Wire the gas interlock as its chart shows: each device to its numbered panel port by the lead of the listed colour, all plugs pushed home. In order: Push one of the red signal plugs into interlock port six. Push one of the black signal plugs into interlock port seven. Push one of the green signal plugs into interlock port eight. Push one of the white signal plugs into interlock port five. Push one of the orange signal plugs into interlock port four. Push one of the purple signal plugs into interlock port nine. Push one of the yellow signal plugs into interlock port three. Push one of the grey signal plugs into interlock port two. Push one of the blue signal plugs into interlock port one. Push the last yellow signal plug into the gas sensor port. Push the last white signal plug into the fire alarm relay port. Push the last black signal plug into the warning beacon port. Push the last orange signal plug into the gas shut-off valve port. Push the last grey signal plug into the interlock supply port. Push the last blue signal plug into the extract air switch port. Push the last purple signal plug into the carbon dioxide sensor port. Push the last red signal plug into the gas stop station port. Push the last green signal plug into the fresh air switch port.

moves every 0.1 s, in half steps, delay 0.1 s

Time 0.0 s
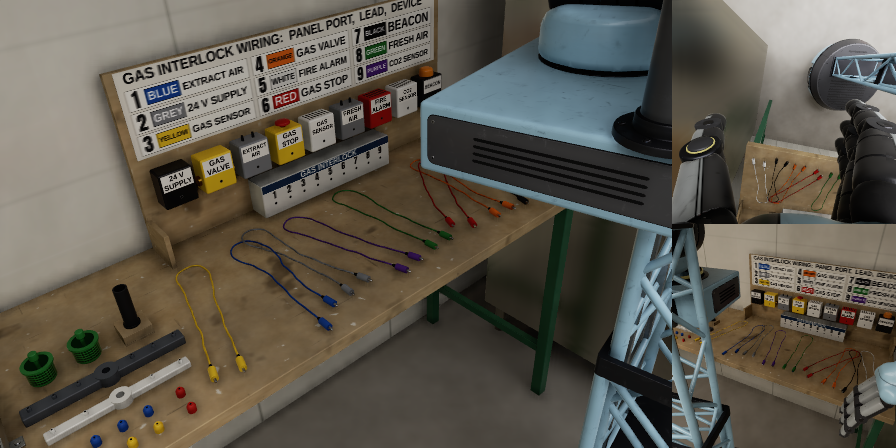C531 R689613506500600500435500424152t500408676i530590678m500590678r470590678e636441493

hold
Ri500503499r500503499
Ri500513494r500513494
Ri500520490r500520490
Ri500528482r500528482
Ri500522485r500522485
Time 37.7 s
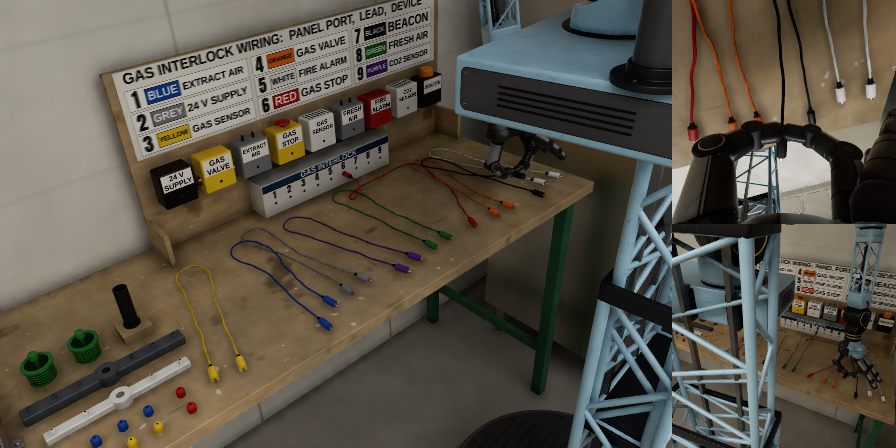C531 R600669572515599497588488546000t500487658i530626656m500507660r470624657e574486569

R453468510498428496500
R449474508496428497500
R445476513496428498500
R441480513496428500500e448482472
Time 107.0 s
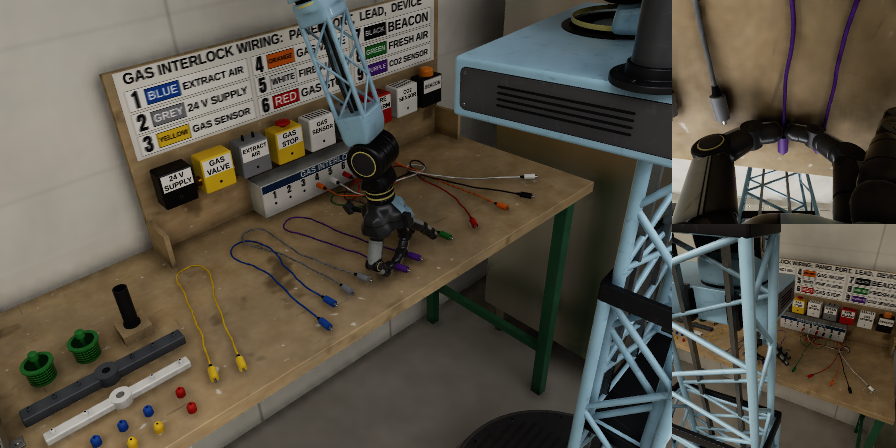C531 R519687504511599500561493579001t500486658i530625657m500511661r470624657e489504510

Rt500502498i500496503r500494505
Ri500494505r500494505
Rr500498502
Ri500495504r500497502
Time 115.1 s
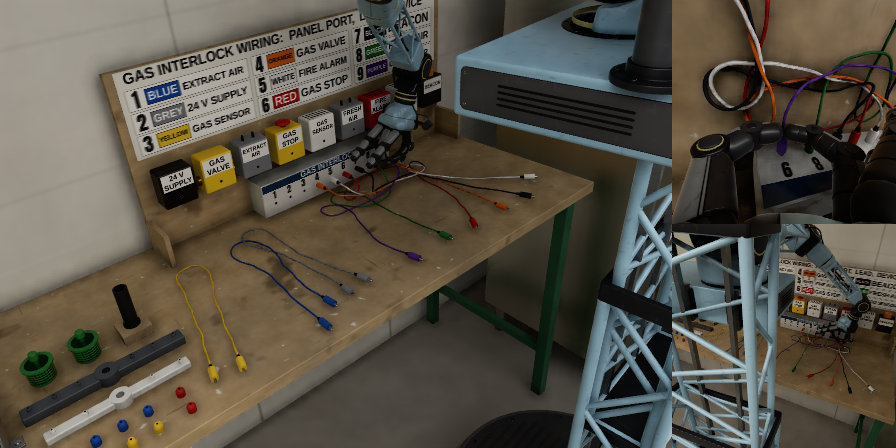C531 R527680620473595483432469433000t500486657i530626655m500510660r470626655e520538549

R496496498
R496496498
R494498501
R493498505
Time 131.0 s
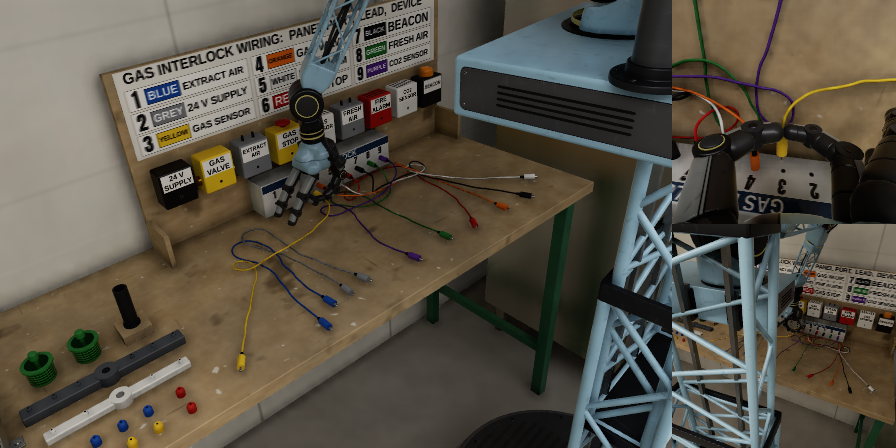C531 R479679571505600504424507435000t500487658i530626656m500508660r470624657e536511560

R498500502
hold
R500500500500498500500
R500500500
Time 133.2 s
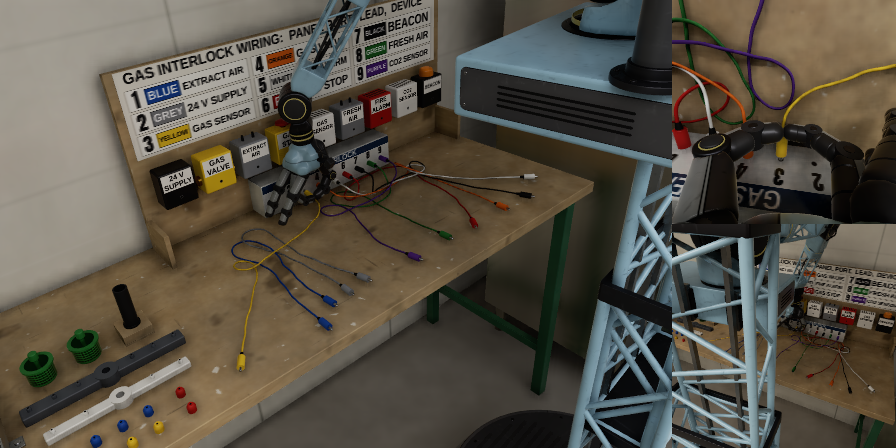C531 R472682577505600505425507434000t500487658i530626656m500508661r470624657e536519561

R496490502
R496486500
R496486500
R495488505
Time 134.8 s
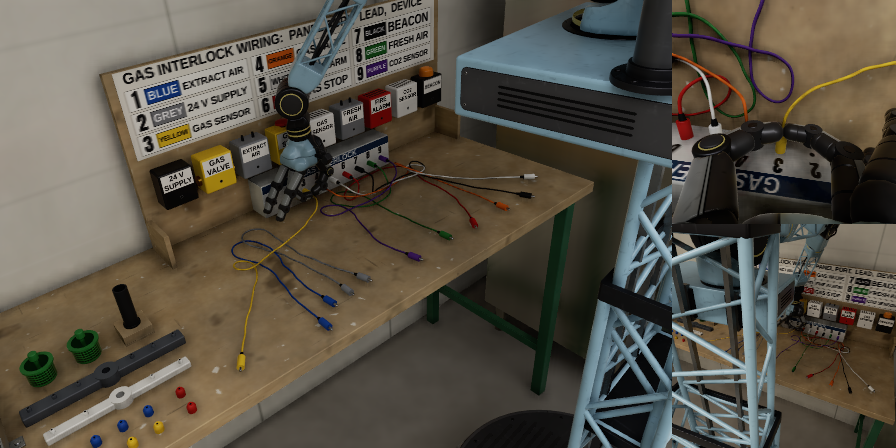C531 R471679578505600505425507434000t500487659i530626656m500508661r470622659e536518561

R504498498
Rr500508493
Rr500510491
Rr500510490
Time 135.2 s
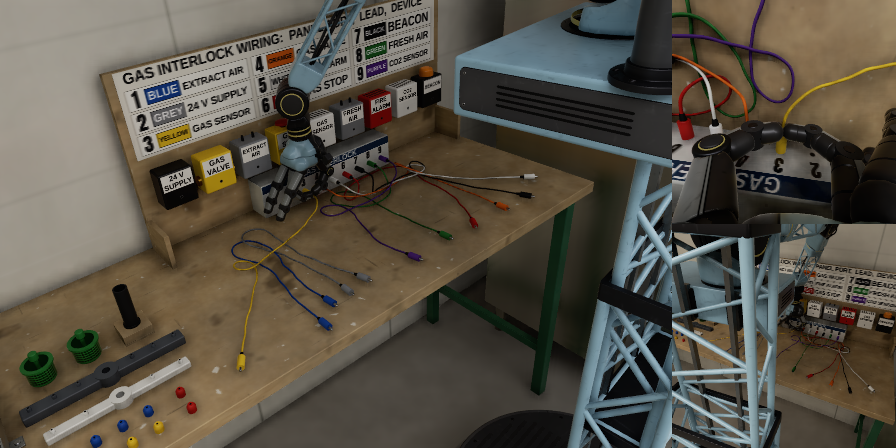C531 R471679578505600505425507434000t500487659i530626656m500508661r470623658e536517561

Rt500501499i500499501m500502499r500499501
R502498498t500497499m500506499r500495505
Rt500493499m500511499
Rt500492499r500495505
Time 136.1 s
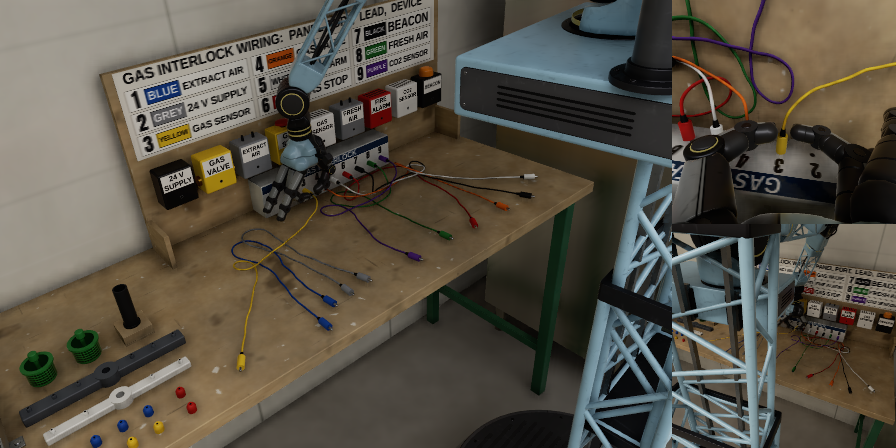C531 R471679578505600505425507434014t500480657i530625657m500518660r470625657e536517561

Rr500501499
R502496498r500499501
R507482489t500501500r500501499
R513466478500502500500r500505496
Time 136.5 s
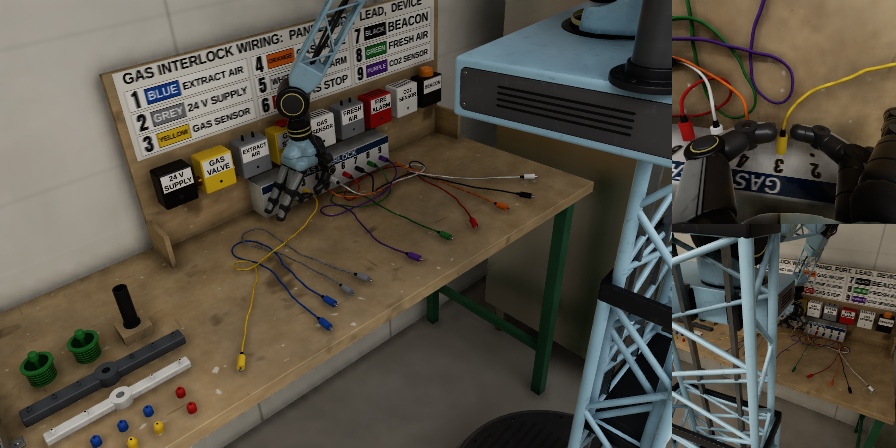C531 R471679577505600505425507434014t500480658i530625657m500518660r470621660e536517561

R519450461500510500500r500505496
R522446447498522500500e501432490
R519450441498544502500e496432484
R519458439498564502500r500501499e487438477
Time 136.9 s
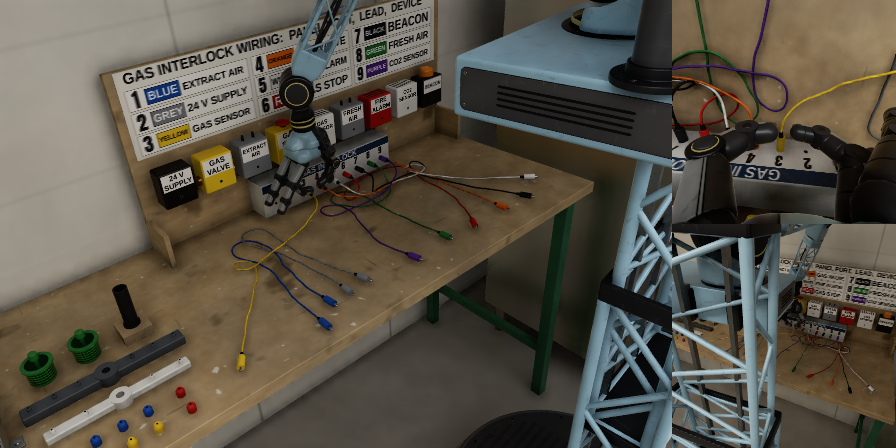C531 R475670570505600504420507440013t500481657i530625657m500518660r470624658e536504559

R517464438498574502500
R514468434498576502500
R514472432498578502500
R513478428498578502500
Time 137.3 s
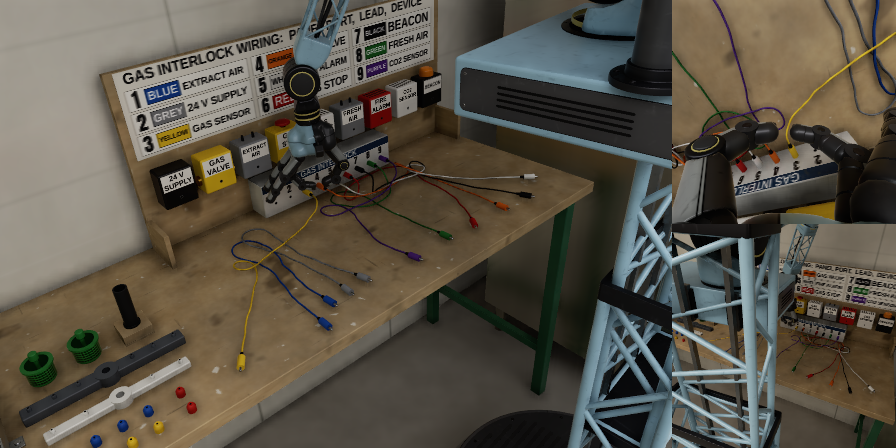C531 R478662557504600501401504487013t500481657i530625657m500518660r470625657e531491552

R513482424498576502500
R513484422498574502500
R513486422500576502500
R511490422500576502500
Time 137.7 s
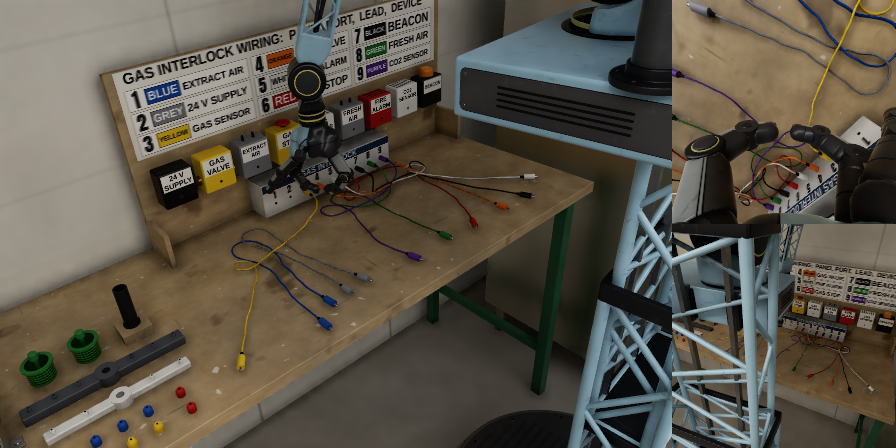C531 R481658541502600499410502543013t500481657i530625657m500518660r470625657e520480539

R510494420502576500500
R510498420502574500500
R509498422502574502500
R511502424502576502500
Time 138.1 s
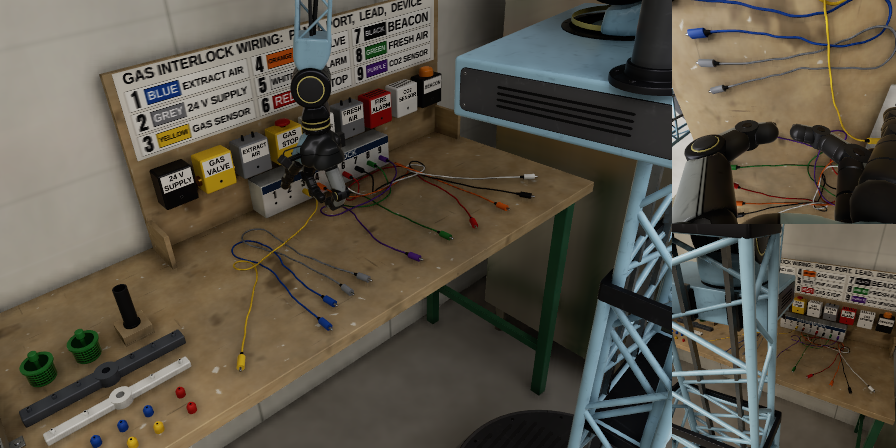C531 R483656524500600500447500585013t500481657i530625657m500518660r470625657e506473519

R511506426502576500500
R509508428502574500500
R510510430504574500500
R510512434504574498500
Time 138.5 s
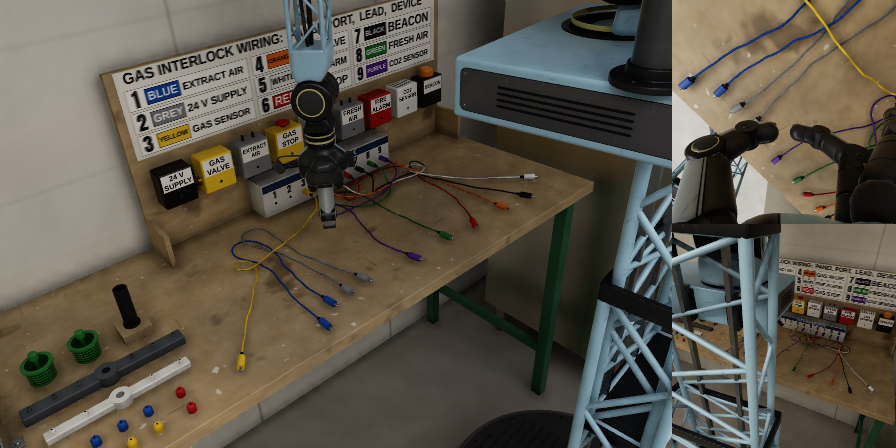C531 R485657509500600501500499600013t500481657i530625657m500518660r470625657e497473502

R509514439502574498500
R510516446502574498500
R510516452504576498500
R509518457504574498500
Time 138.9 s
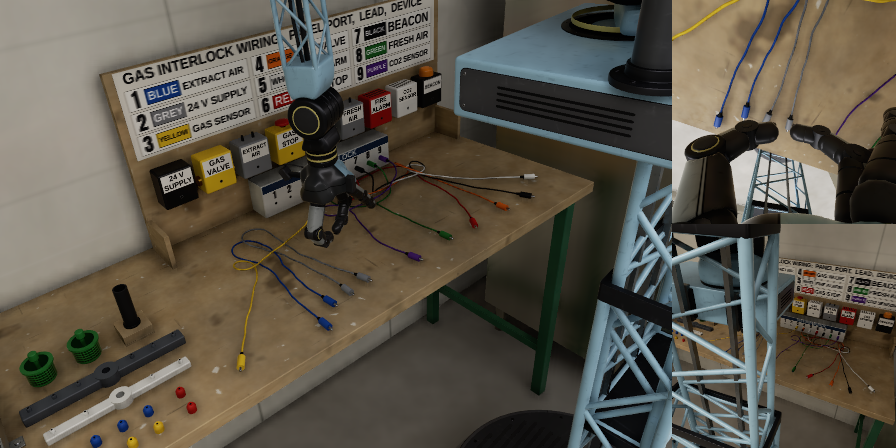C531 R488661495503600503560496580013t500481657i530625657m500518660r470625657e489476487

R510518465502568498500
R509518475500560498500
R506514483500546498500
R505510487500534498500
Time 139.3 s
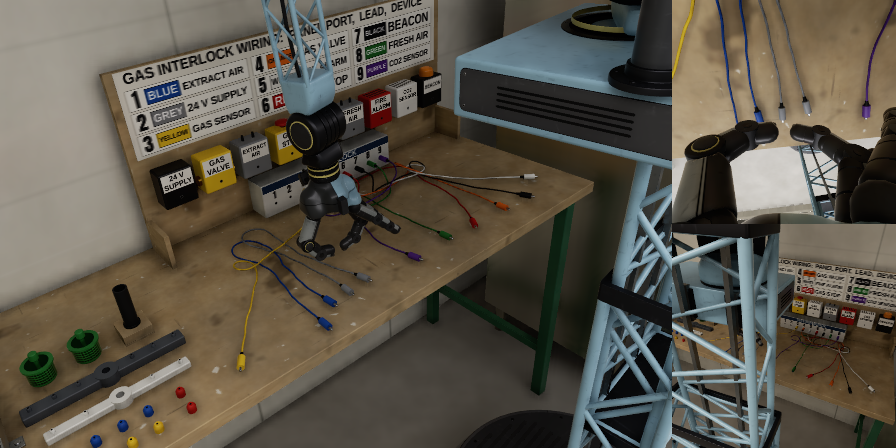C531 R490664489505600503588494547013t500481657i530625657m500518660r470625657e487479485

R503506494500518500500
R502502500500506500500
hold
hold
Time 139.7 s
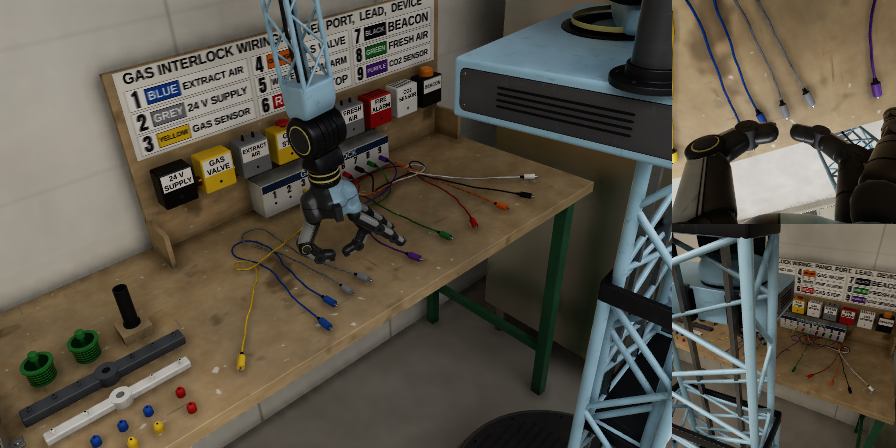C531 R491666487506600502595493532013t500481657i530625657m500518660r470625657e486480485

R500514502
R499532506500498500500
R499552510
R497562510500498500500
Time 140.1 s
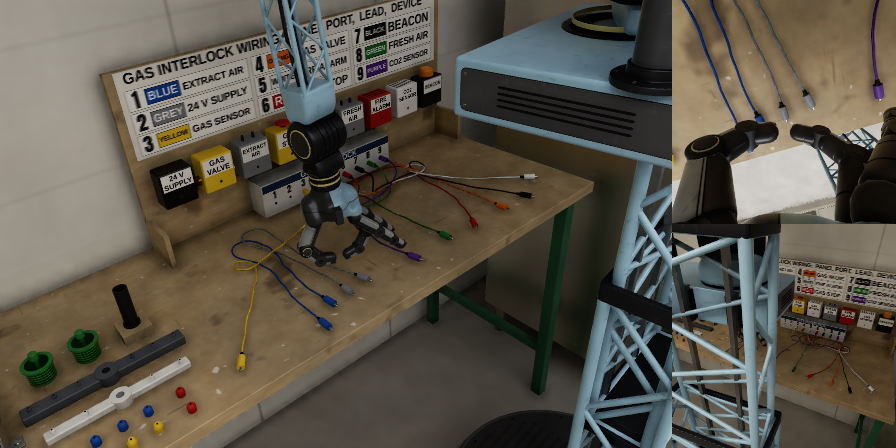C531 R491669488507600502594493532013t500481657i530625657m500518660r470625657e485483486

R499566508502498500500
R499560506
R500548502
R502534502500498500500
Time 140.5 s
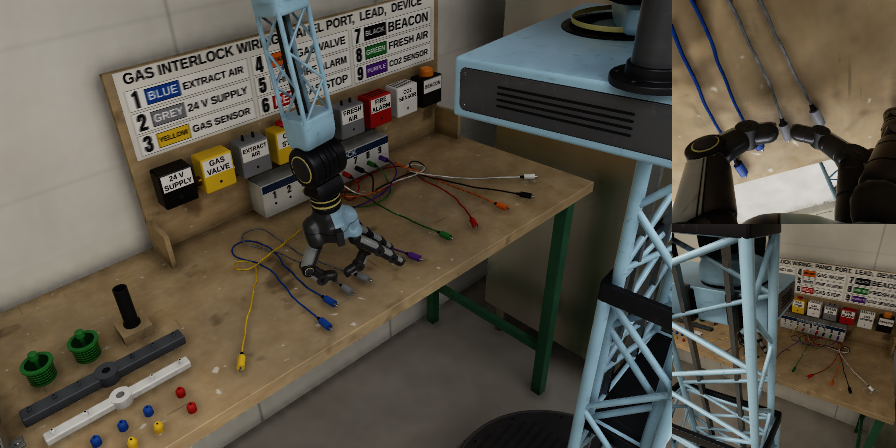C531 R490682489507600503594492533013t500481657i530625657m500518660r470625657e482497488

R500518502
R500508500
hold
hold
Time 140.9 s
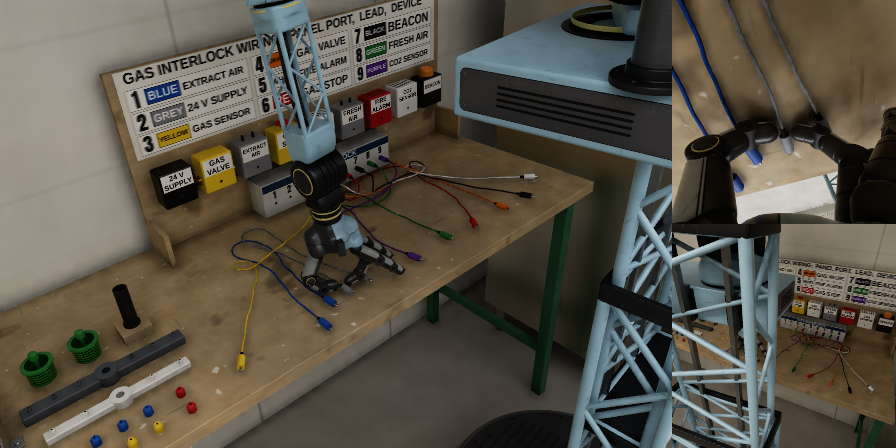C531 R490687490507600503594492534013t500481657i530625657m500518660r470625657e481502489

hold
hold
Rt500503500m500497500
Rt500504500m500495500
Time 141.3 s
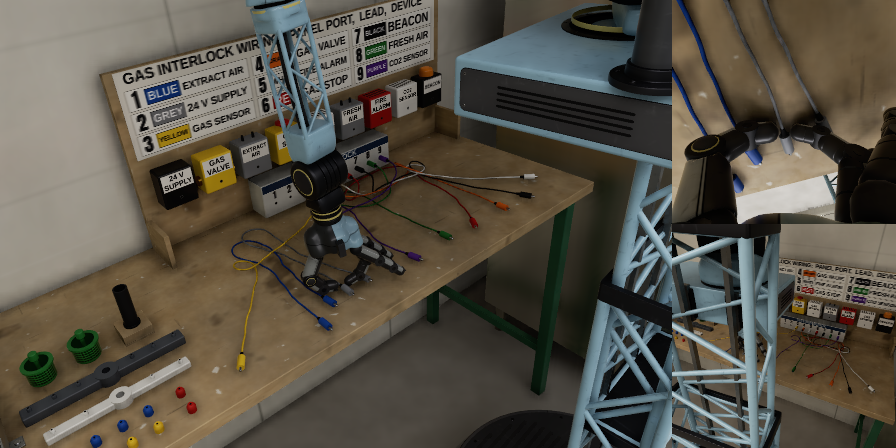C531 R490687490507600503594492534013t500481657i530625657m500518660r470625657e481502489

Rt500504500m500495500
Rt500504500m500495500
Rt500504500m500495500
Rm500495500
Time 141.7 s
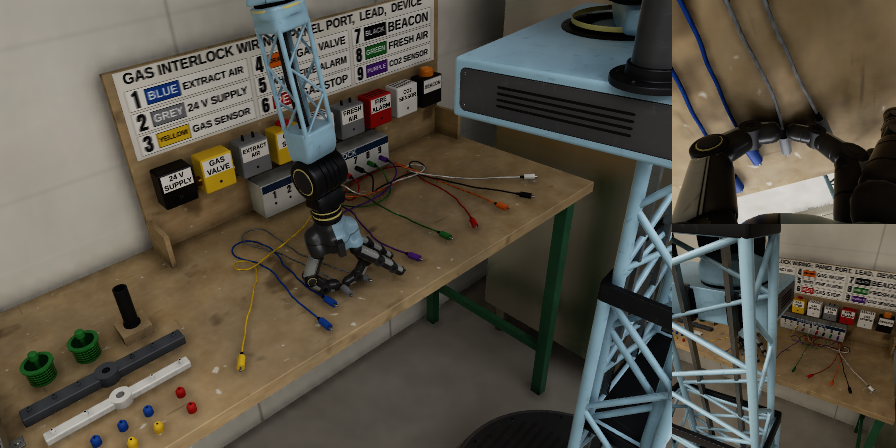C531 R490687490507600503594492534004t500485658i530625657m500512660r470625657e481502489

Rt500499500m500499499
Rt500502499i500497503m500494497r500497502
Rt500503498i500495504r500496504
Ri500494505r500494505
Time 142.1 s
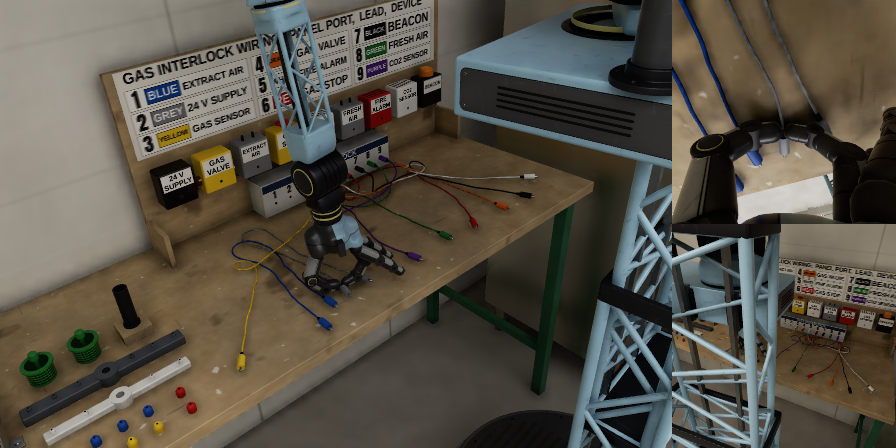C531 R490687490507600503594492534001t500486658i530624658m500510660r470623658e481502489

Ri500495504r500495504
R500498500i500496503
R500496500r500497502
R500492500
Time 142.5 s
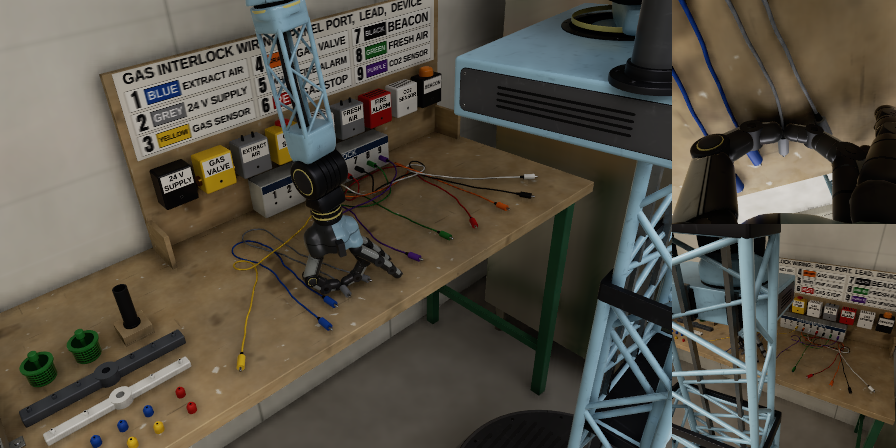C531 R490687490507600503594492534000t500486658i530617663m500510660r470617663e481502489

R500484500
R500474500i500499501
R502468500i500498502r500498501
R502466500i500497503r500497502
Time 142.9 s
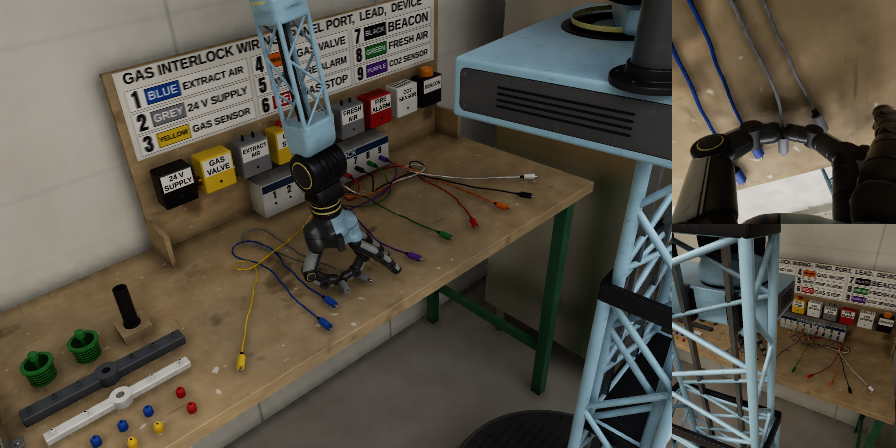C531 R490683490507600503594493534000t500486658i530616664m500510660r470616664e482498488

R500470500i500496503r500496503
R502478500i500496503
R500488500i500498501r500497502
Ri500498501
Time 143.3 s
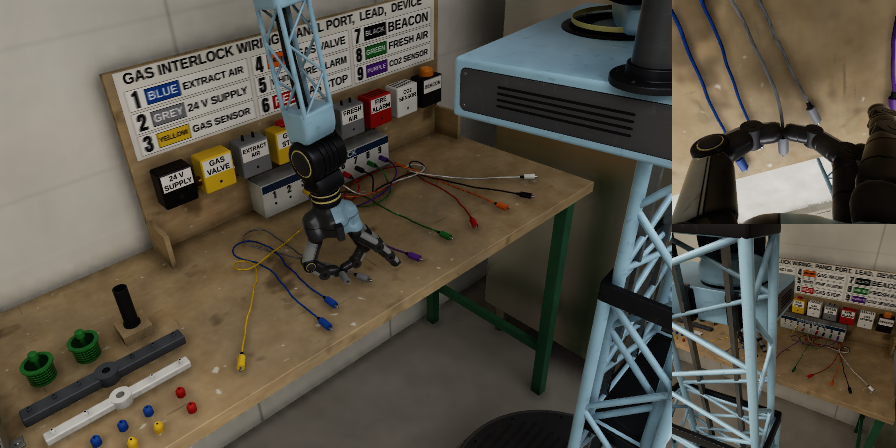C531 R490677490507600503594493534000t500486658i530612667m500510660r470612666e483492487

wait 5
R500500502
hold
hold
hold
Ri500511491r500510493
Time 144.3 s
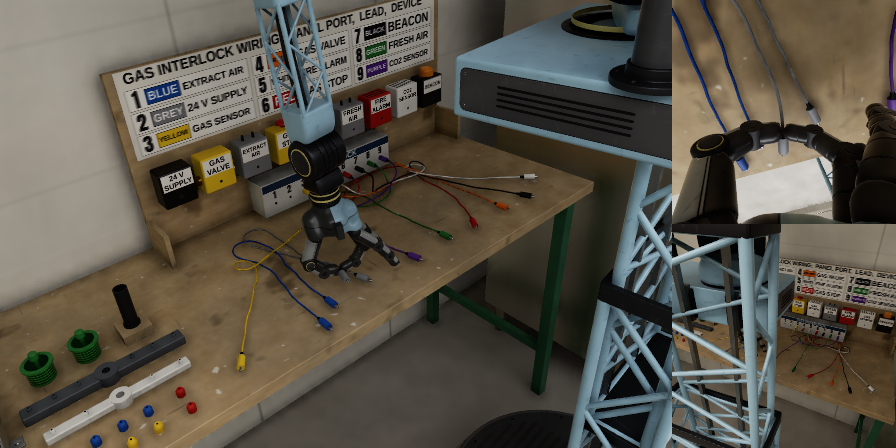C531 R490677490507600503594492534000t500486658i530610668m500510660r470611667e483492487

Rr500511492
Ri500511491r500511492
Ri500505496r500508493
Rr500506495
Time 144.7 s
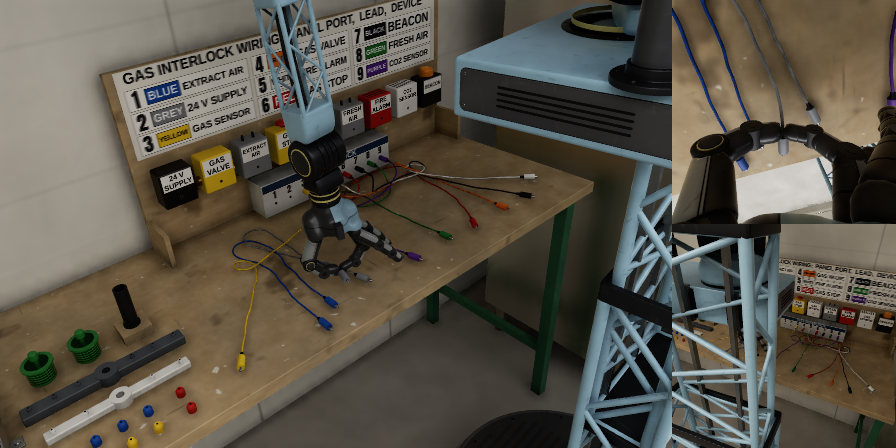C531 R490677490507600503594492534000t500486658i530621659m500510660r470622659e483492487

Ri500501499
Ri500501499
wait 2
R500490502500488502500
R501480506500474502500
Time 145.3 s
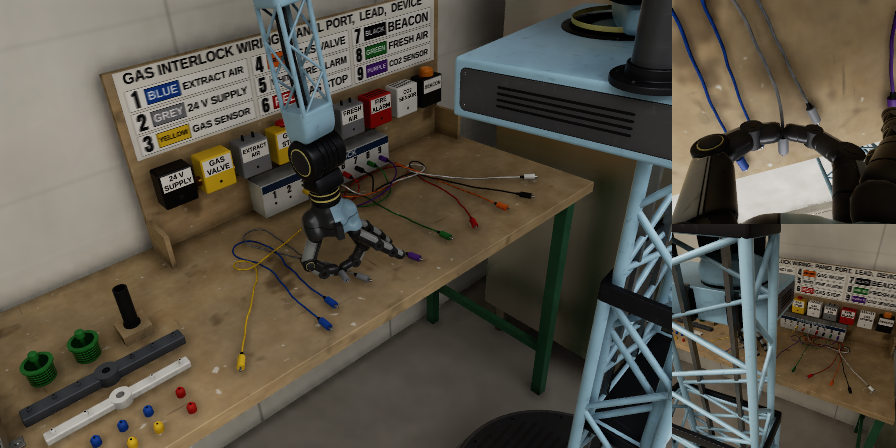C531 R490677490507600503593492535000t500486658i530623657m500510660r470627655e483491487

R499470510498460502500
R498464516498448500500
R497460525498438502500
R497460529498432502500
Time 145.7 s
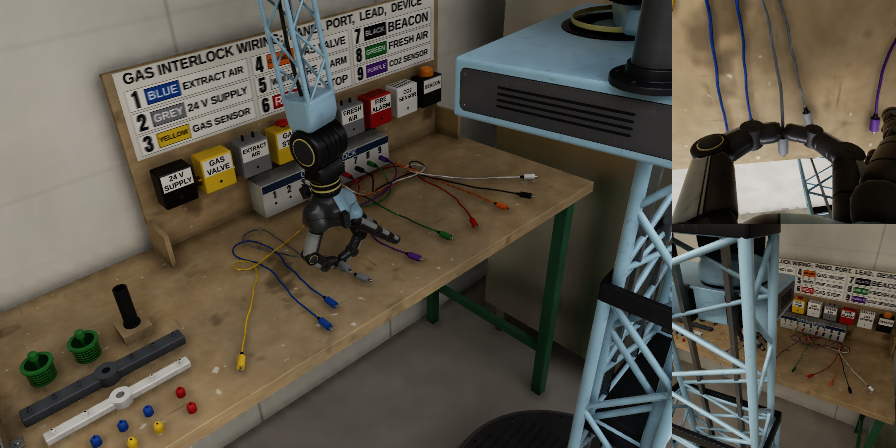C531 R490671492505600504581494559000t500486658i530623657m500510660r470627655e485486488

R496462537498430500500
R493466543498430500500
R494472547498430500500
R494476551496430500500
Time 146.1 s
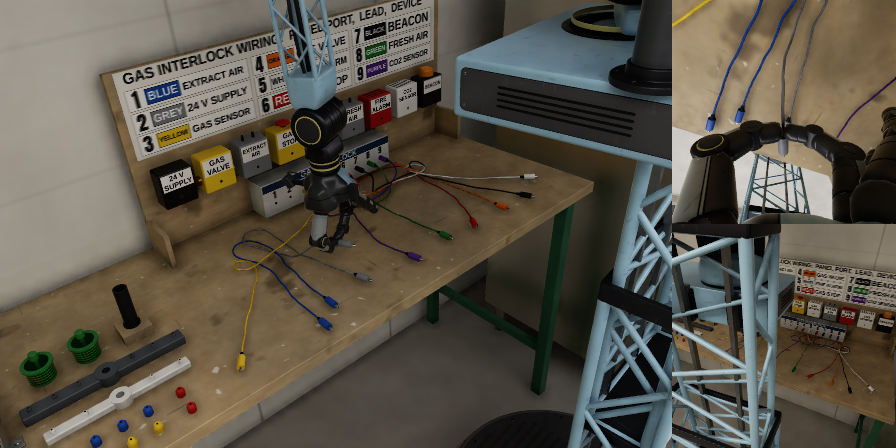C531 R488663499502600504541496591000t500486658i530623657m500509660r470627655e489478492

R492480553496430500500
R491484556496430500500
R489488558498430500500
R491492560498430498500
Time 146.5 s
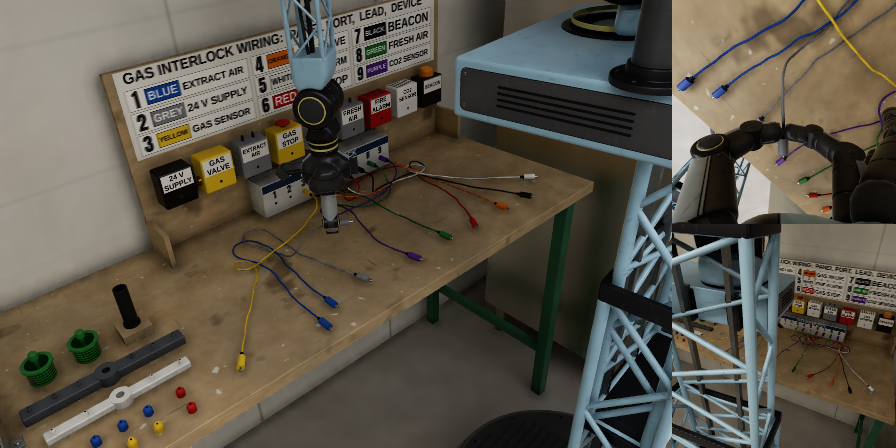C531 R487659510500600502490498599000t500486658i530623657m500509660r470627655e496474502

R489496562498430498500e544502579
R490498564496430498500e553508590
R487502572496422498500e561516601
R487506574498424498500e565522601
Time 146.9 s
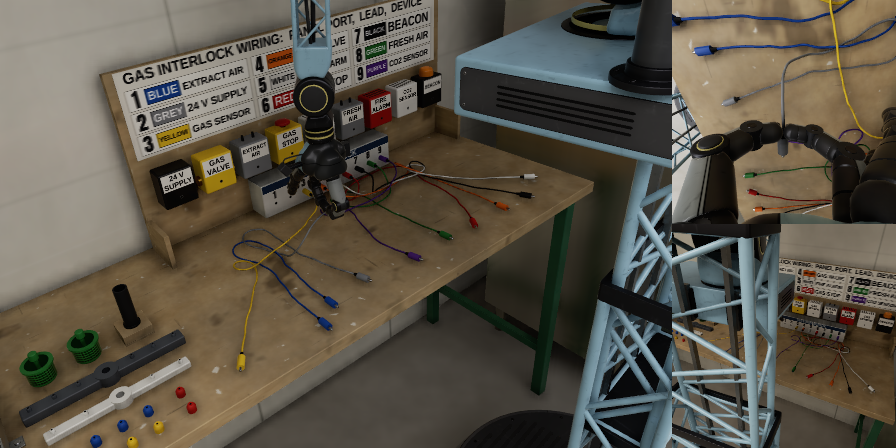C531 R484658522500600500443500582000t500486658i530623657m500509660r470626655e504474516

R488510564498430498500
R485514560498430498500
R485516560500430498500
R485520558500430498500
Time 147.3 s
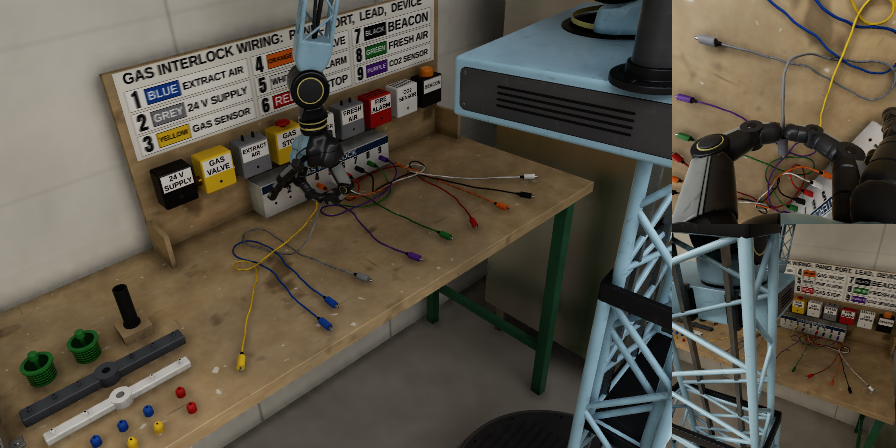C531 R481660536502600499408502540000t500486658i530623657m500509660r470627655e517481537

R482522555500428498500
R484524554500428498500
R484528552500430498500e534554544
R482530547502430498500e524556535
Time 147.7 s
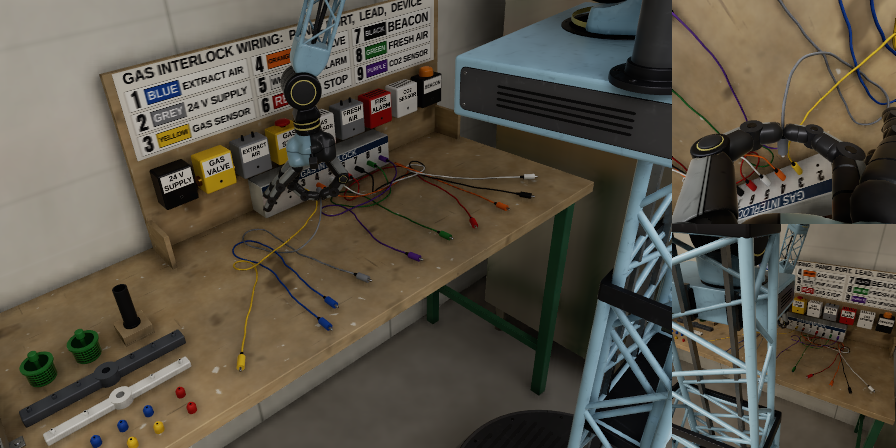C531 R478665548504600500401504488000t500486658i530623657m500509660r470626655e526491549

R483530540502434498500e515550524
R482530536502440498500e508548517
R482534534502458500500e506546513
R482536530502480500500e499546508
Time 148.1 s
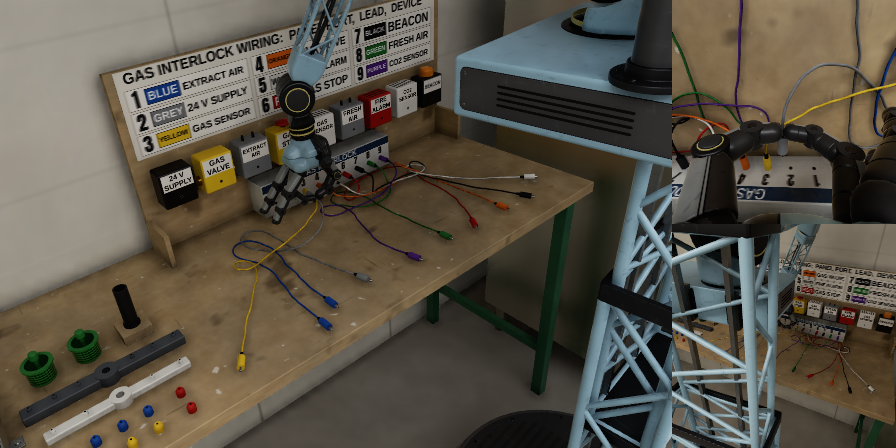C531 R474671557505600503418506443000t500486658i530623657m500509660r470626655e531502555

R485528524502494502500
R488520516502498502500
R491512509
R493510507500500500500
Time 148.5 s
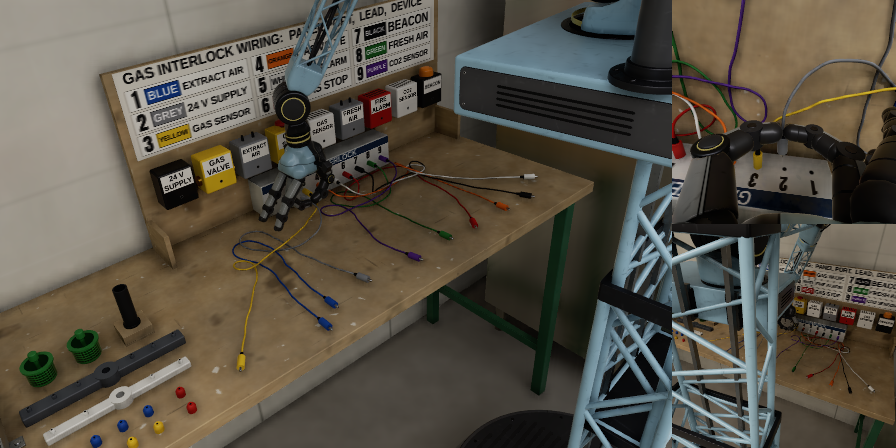C531 R471677562505600504424507435000t500486658i530623657m500509660r470626655e531511557

R495506507
hold
hold
R500500500
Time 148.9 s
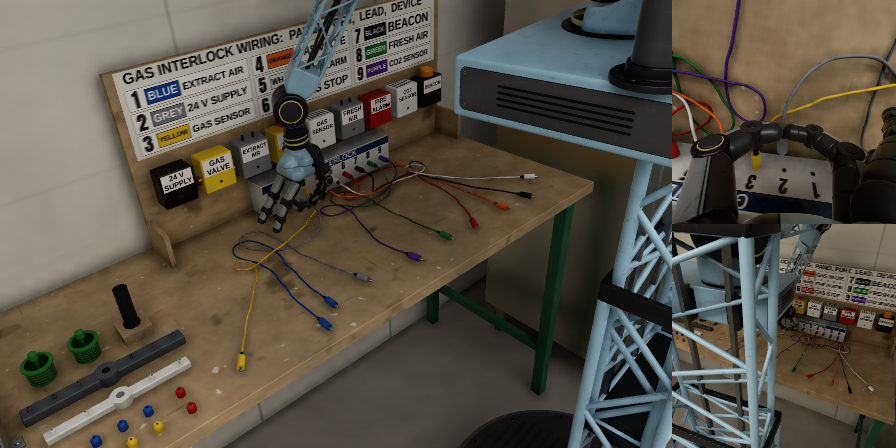C531 R470679564505600504424507435000t500486658i530623657m500509660r470626655e531513557

hold
R500502500500498500500
R500500500
hold
hold
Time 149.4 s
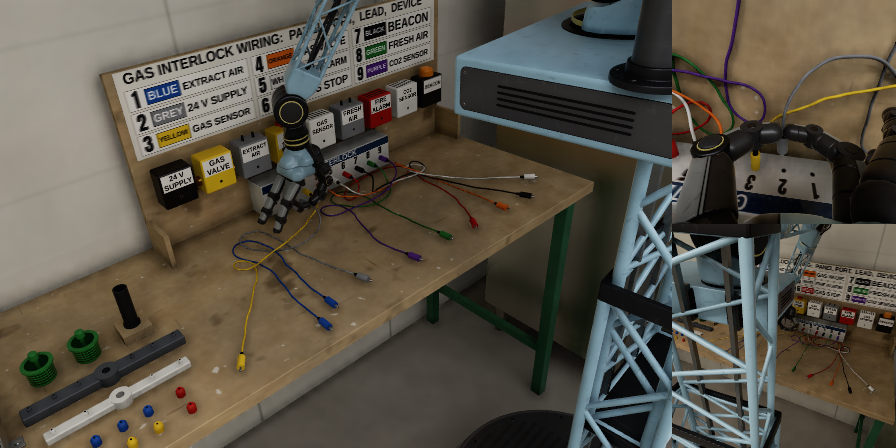C531 R470679564505600505425507434000t500486658i530623657m500509660r470626655e531513557

hold
R495498505
R487498510
R480498517
R478498519
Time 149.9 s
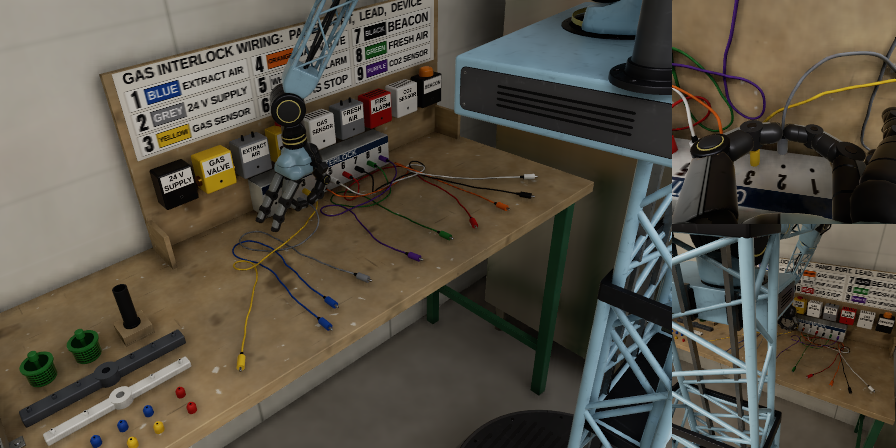C531 R468679565505600504425507434000t500486658i530623657m500509660r470626655e531514557

R480500521
R486502516
R489504511
R493504507
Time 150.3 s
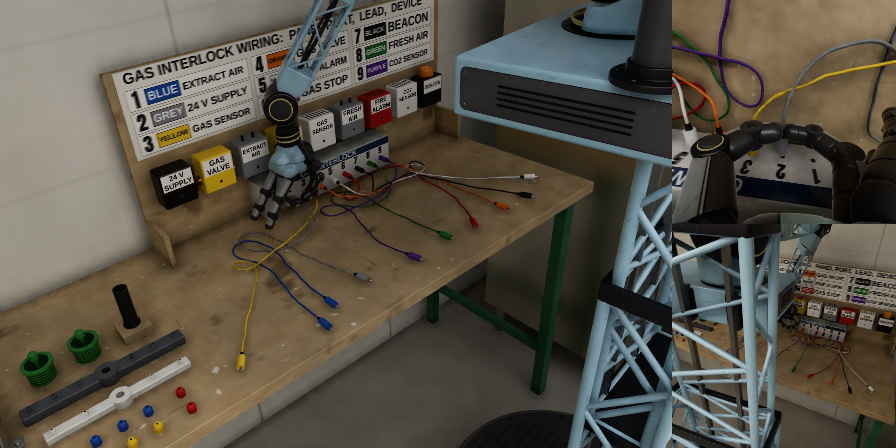C531 R464679569505600504425507434000t500486658i530623657m500509660r470626655e530517557

R495506505
R495506507
hold
R497498504
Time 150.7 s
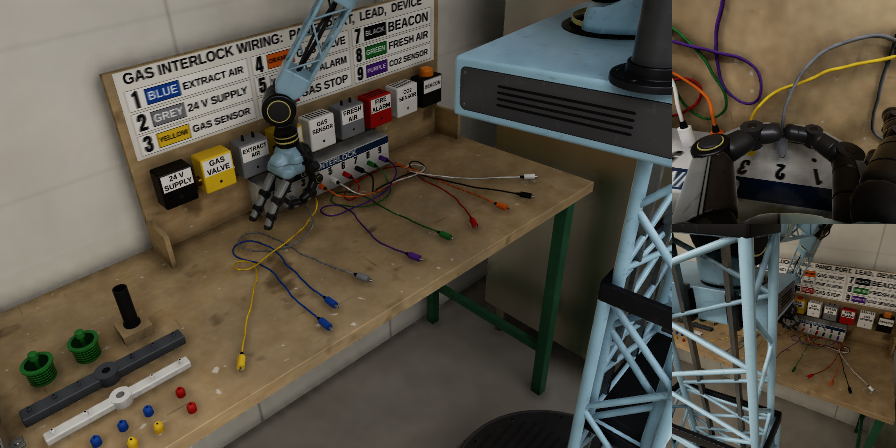C531 R463680570505600504425507434000t500486658i530623657m500509660r470626655e530519557

hold
hold
hold
R496498502
R496498500
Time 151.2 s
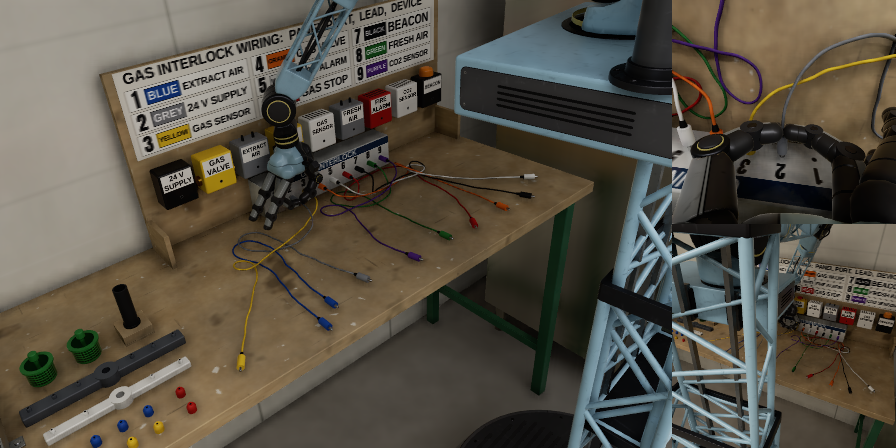C531 R463680570505600504425507434000t500486658i530623657m500509660r470626655e530519557

R496496500
R496496500r500501499
R494496503
R493496505
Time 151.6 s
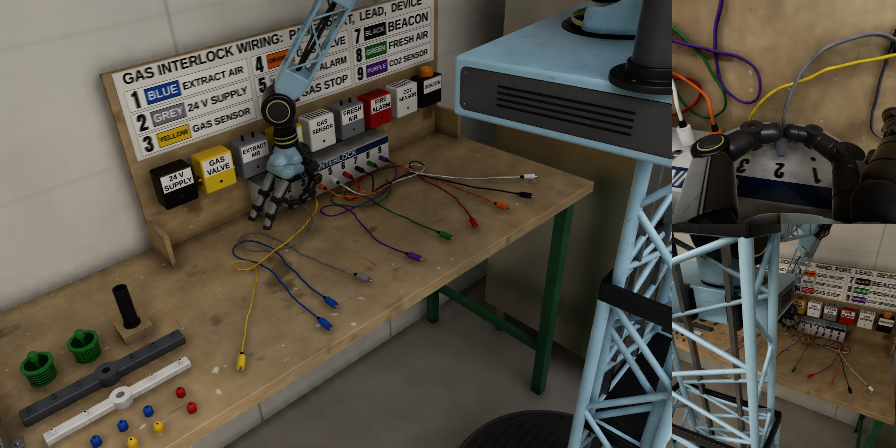C531 R463680570505600504425507435000t500486658i530623657m500509660r470627655e530519557

R491496509
R489496511
R490496513
R488496516e504508503
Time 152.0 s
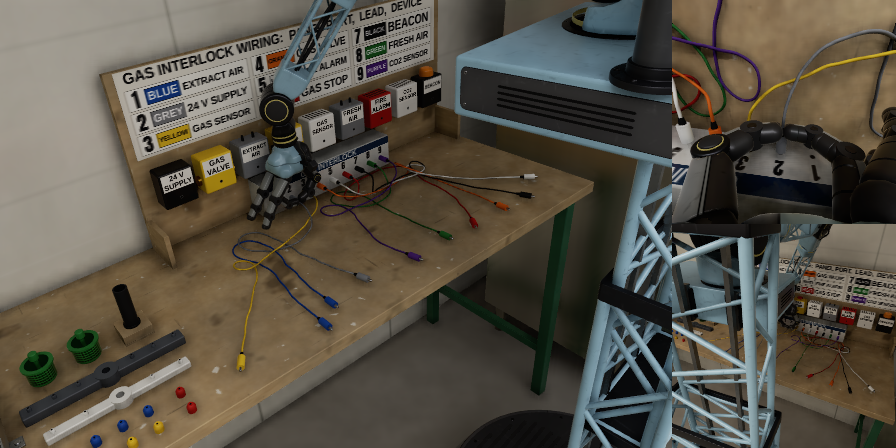C531 R462680570505600504425507435000t500486658i530623657m500509660r470627655e530519557

Rr500502498e504508503
Rr500504496
hold
Rr500504496
